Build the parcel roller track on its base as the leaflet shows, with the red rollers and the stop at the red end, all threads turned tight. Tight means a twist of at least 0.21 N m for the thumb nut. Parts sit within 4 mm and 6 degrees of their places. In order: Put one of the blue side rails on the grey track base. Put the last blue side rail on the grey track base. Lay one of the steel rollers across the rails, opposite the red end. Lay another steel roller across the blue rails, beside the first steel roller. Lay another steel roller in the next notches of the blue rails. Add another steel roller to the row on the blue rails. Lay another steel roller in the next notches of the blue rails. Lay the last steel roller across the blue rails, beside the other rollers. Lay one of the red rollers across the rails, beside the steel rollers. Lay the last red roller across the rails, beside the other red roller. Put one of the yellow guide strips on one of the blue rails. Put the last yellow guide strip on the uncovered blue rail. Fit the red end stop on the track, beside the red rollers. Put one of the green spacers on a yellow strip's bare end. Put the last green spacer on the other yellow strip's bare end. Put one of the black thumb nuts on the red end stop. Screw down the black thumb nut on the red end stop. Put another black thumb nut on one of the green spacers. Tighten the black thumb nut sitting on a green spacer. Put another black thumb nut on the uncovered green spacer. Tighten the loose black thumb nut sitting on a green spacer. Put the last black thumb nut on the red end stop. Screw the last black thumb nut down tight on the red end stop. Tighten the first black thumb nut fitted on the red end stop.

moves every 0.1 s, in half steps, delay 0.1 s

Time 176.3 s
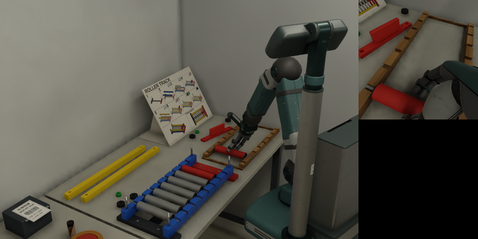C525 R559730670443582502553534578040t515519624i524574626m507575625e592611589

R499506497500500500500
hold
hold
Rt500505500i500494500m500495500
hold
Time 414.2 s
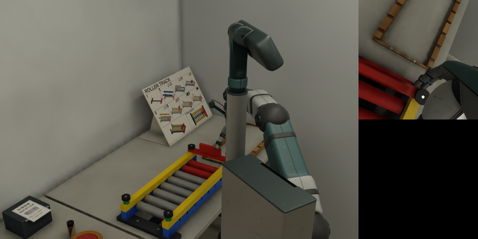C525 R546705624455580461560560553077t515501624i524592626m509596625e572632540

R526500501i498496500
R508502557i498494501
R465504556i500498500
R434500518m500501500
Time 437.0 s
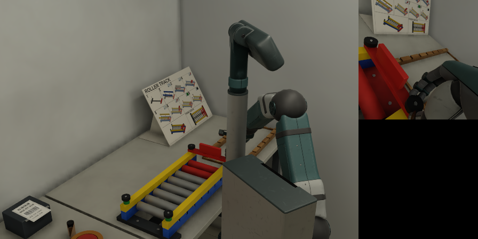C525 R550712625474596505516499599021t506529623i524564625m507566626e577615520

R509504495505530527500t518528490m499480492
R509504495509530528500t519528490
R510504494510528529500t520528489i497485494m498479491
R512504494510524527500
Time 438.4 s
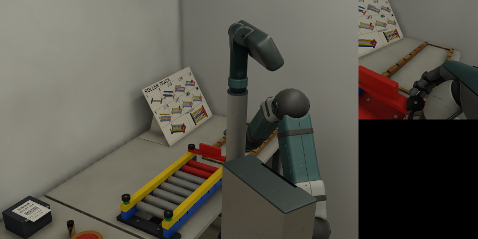C525 R551711625450582527546499589027t512527623i525566625m507571627e578613518

R505502498t502492501i499510500m500505499
Rt502495501i498507500m500502499
R500496500i499501500m500499500
R499478502501498498500m500498500
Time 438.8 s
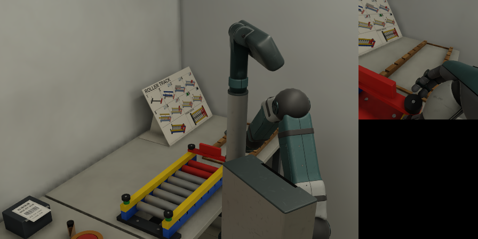C525 R551712624450582527547500588042t514519624i524576625m506576626e578613518

R494462504500494496500t501501500
R481464511500486487500
R471474519500478480500
R467484524502474477500
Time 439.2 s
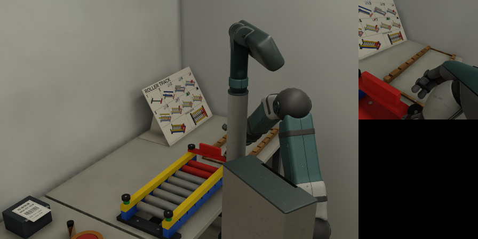C525 R549705626454586523539497592040t515519624i524575625m506574626e578612515

R464488525502472477500
R462490524500472476500
R463490522500472476500
R461490521502472477500
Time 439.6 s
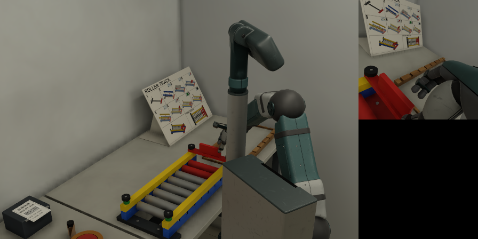C525 R542703631466593514518491598040t515519624i524575625m506574626e575614519

R461490521504472478500
R463490522502472477500
R463490522502470477500
R462490520504470478500
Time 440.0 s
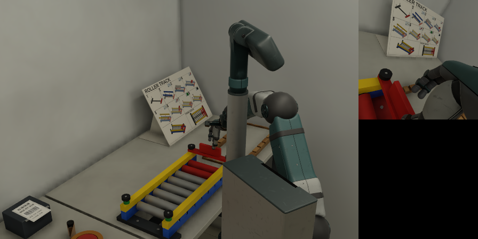C525 R534701636481598510494489599040t515519624i524575625m506574626e572618524

R462492520504472478500
R462492520503472479500
R463492522504472478500
R463492522504470478500
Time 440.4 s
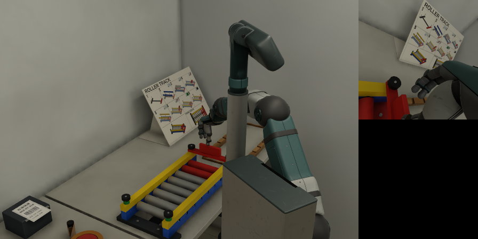C525 R527699641496599510470490595040t515519624i524575625m506574626e568622529

R462492520504470478500
R462494520505470480500
R462496520505470480500
R465506519505472480500
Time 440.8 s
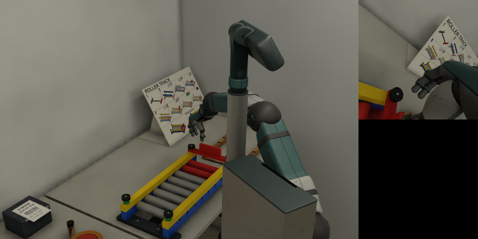C525 R519698646510599513448494585040t515519624i524575625m506574626e563629534

R467520518504474482500
R476534513504480486500
R485540508502488492500
R494526504
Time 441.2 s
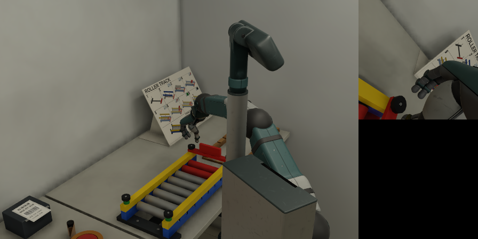C525 R514703650520596518433500575040t515519624i524575625m506574626e559637540

R498510499
hold
hold
R501512498
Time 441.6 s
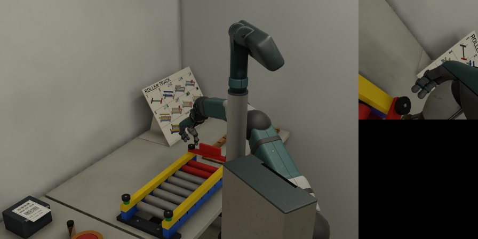C525 R513705650520596518433500574040t515519624i524575625m506574626e558638541

R501524498
R501526498
R501524498
R501516498
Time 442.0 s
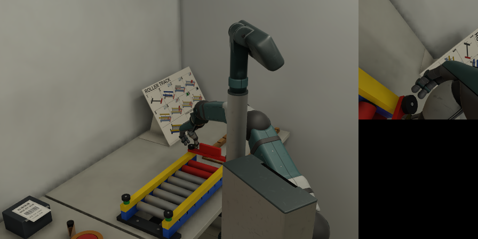C525 R513710650520596518433500574040t515519624i524575625m506574626e558639541

R500506500
hold
hold
Rt500505500i500495500m500494500
hold
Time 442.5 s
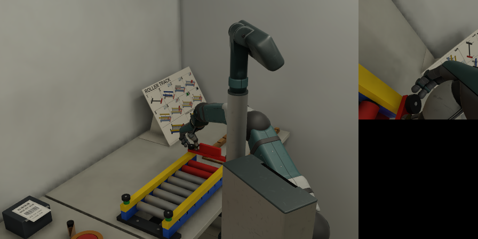C525 R513712650520596518433500574040t515519624i524574625m506574626e558640541

Ri500495500m500494500
Rt500504500i500495500m500494500
Rt500504500i500495500m500494500
Rt500504500i500495500m500499499
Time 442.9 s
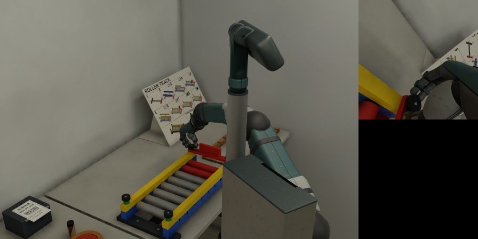C525 R513712650520596518433500574028t515525624i524568625m506568626e558640541

Rt500504500i500494500
Rt500506499i499497499m500494498
Rt501516495i498492497m500488496
Rt502521493i498489496m499486495
R503500499499502502500t502524492i498488496m499485495
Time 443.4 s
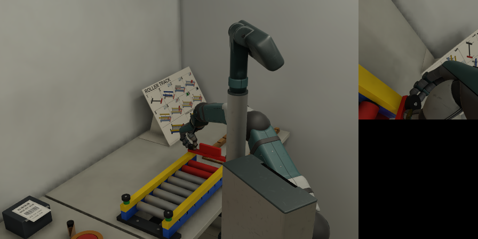C525 R513712650520596518433500574023t515528624i524565625m507566626e558640541

R504498502495512506500t503526491i498487496m499484494
R503498504489522515500t502522492i498488496m500486494
R505498504487528518500t503525491i498487496m499484494
R505498504487530518500t504529489i498486495m499483493
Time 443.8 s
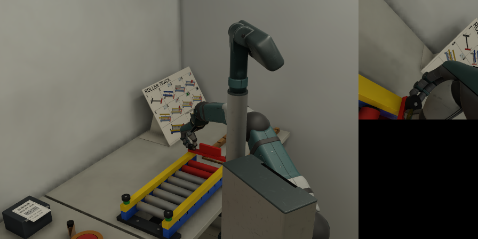C525 R513712650515598511442500581022t514528624i524564625m507566625e558641542

R505498503489530519500
R507498503491530520500i498487496
R507498503491532520500
R506500501492532521500
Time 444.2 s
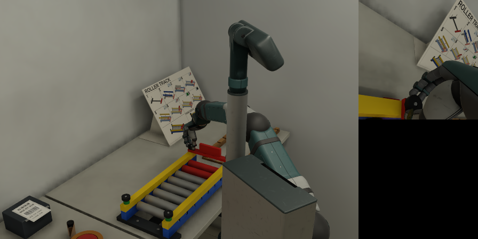C525 R513712650502600501461500592021t514528624i524563625m506566625e558642543

R506500501494530522500
R509500500494530522500
R509500500494532522500
R509500500496532522500t507529488
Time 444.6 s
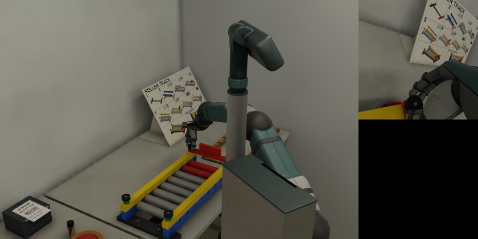C525 R513712650486599498482499598021t512528624i525563625m506566625e560640543

R510502498498530523500
R510502498498530523500
R508502497499530526500t509529489
R508502497501528525500
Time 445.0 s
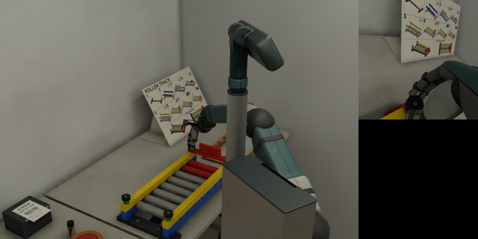C525 R513712650469595502504499600021t512529623i525563625m507567625e561637541

R508502497499518515500
R505500498499508506500
hold
Rt510528489i496487494
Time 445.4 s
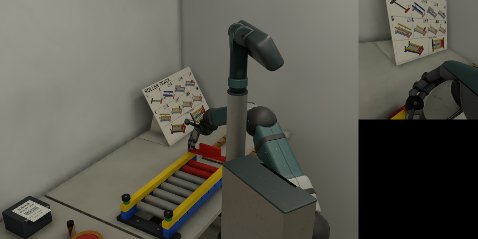C525 R513712650461592506514499599021t512529624i525563625m507567625e562635540

R504500500498500499500t508522493i497490496m499486495
R504500500498496495500t503508498i499496499m500495499
R503500499498490490500t500499500i501501500m500501500
R502498501499484484500t499497500i501503500m500503500
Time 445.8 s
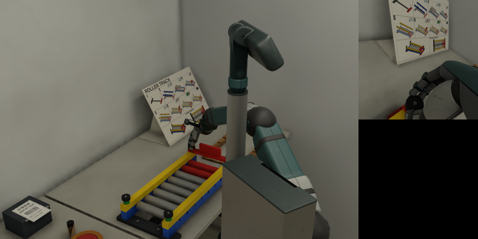C525 R513712650463593504511500599023t513528624i525564626m507568625e562635540

R500498500499478479500t499495500i500505500m500505500
R497498501500474478500t500492500i500509500m500508500
R496498500501474478500t502494500i499509499m500504500
R496498500503474479500i499505500m500501500
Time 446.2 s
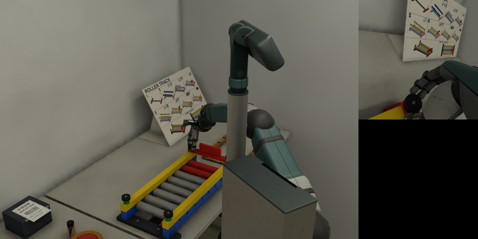C525 R514712650478598499493500600036t513522624i525572626m507574625e561638542

R496498500503472479500t502500501i499500500
R496500500505472480500
R496500498507472481500t501501500
R497498496507472481500
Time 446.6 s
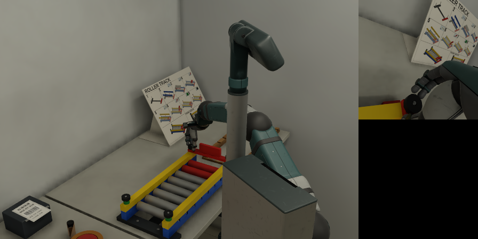C525 R513712650494600499473499596038t515520625i524573625m507574625e559641543

R496498498507474481500
R496500498508474484500
R496500498509474482500
R497500496510472483500
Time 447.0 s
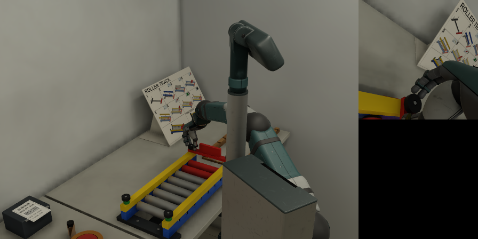C525 R513712650507600504453500588038t515521624i524573625m507574625e558642543

R497500496510472483500
R497500496512474484500
R497500496513476486500
R499500497509484491500
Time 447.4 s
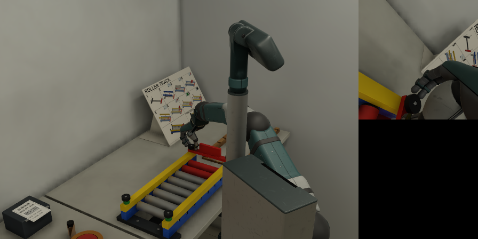C525 R513712650518597516436500577038t515521624i524573625m507574625e558641542

hold
hold
hold
Rt500504500i499495500m500495500
hold
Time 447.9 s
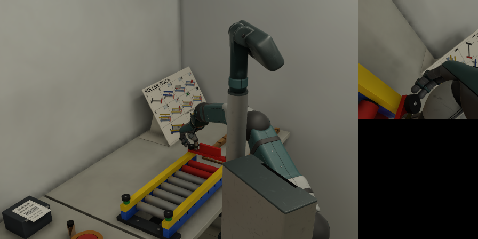C525 R513712650520596519432500574038t515521624i524573625m507574625e558640541

Ri500495500m500495500
Rt500503500i500495500m500495500
Rt500503500i500499500m500495500
Rt500503501m500499500
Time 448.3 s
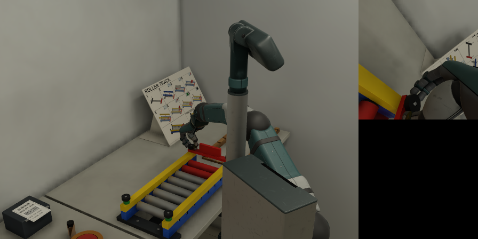C525 R513712650520596519432500574028t515525624i524568626m507568626e558640542

Rt500504500
Rt500505499i500495499m499495498
Rt501516495i499489497m499489496
Rt502526490i498483495m499483493
R500498500496506505500t503528489i498484495m499483493
R502498501490518511500t503529489i497484495m499483493
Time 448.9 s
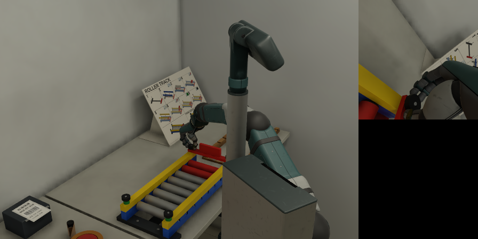C525 R513712650520596518433500574023t515528624i524565625m506566625e558640542

R504498502488526516500
R504498502487530518500
R505498503487530518500
R507498503489530519500
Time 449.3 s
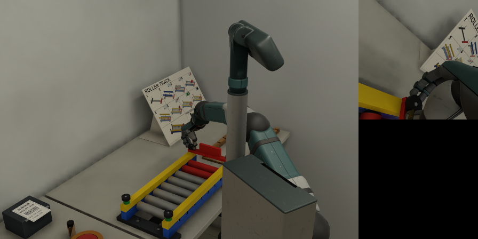C525 R513712650510599506449500586022t511528624i524565625m505566625e558641543

R507498503491530520500t509529489
R508498502492530521500
R508498502492530521500t512529489
R508498502494530522500
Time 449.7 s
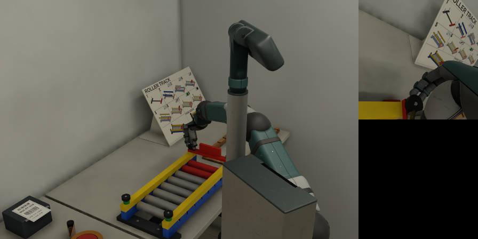C525 R513712650496600499469500595021t508529623i524564625m506565625e559641543

R509498500494530522500
R509498500496530522500t515528489
R509500500498530523500
R507500499498530523500t517528489i498485495
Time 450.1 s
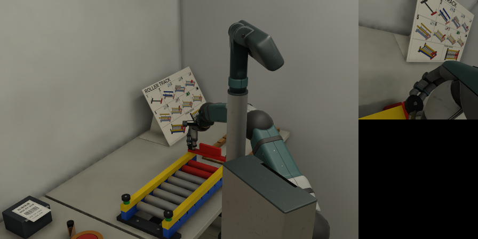C525 R513712650479598499491499600020t507530623i524564625m506566625e560639542

R508500497499530526500
R508502497501530527500t518528489
R505502498501522521500
R504500500t519527489i496484494
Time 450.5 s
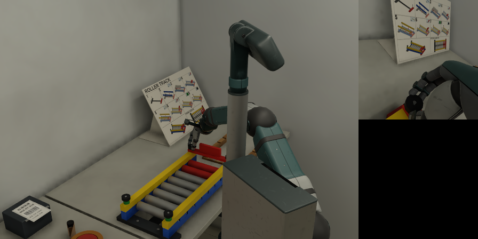C525 R514712650462592505512500599020t507531622i525564626m506566625e562636540

hold
R502500501499502502500t521527489i496483493m499482493
hold
hold
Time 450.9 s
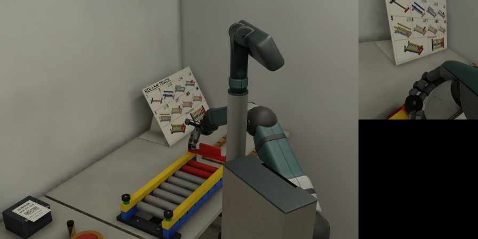C525 R514712650461592506514500599020t508530623i525564626m506566625e562635540

R500500500500496496500t511515496i498491497m500491497
R500500500499488488500t499500500i500500501m501500500
R499498502497482483500t499498500i500502500m500502500
R497498501499478479500t499496500i500504500m500504500
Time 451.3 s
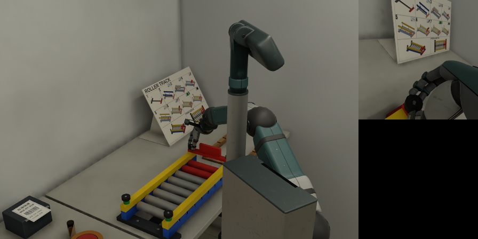C525 R514712650466594503508500600022t508529623i525566626m506567625e562636540

R497500501501474478500t502492500i500509499m500508500
R496500500501474478500t506492501i499508499m500508500
R496498500501474478500t506494501i499505499m500503500
R496498500503472479500t505498501i499501500
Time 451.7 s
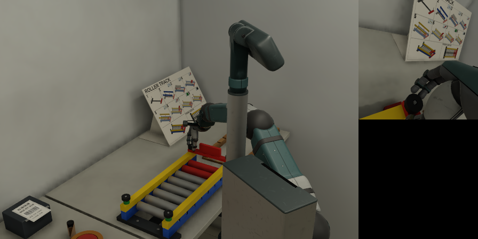C525 R513712650482598498488500599038t511521623i525574625m506575625e560639542

R496498500505472480500i499499500
R496498500507474481500
R496500498507474481500t501500500
R497500496507472481500
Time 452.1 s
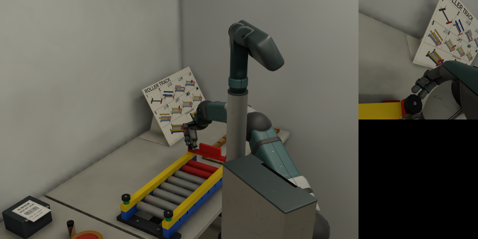C525 R513712650497600500468499595038t514520624i524574625m506574625e559641543

R496500498509472482500
R496500498509474482500
R497500496510474483500
R497500496512474484500
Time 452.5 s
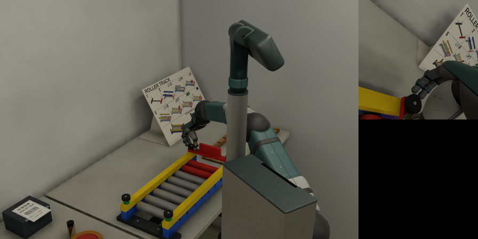C525 R513712650511599506448500586038t515520624i524573625m506574625e558642543

R497500496512474484500
R497500496512476484500
R499498497507484490500
hold
